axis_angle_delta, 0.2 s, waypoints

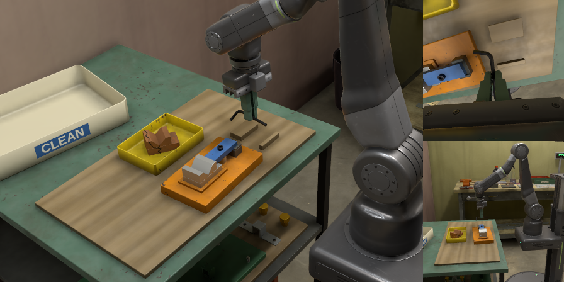R 441 -58 112, -7 1 -100, -17 -98 0, 5. Base. Camera -311 938 939, 54 -61 -58, -78 -62 -7

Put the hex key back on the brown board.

position: 0.4 -2.0 -1.2; rotation: 0.94 -0.24 0.22 9.1; gripper: 0.0
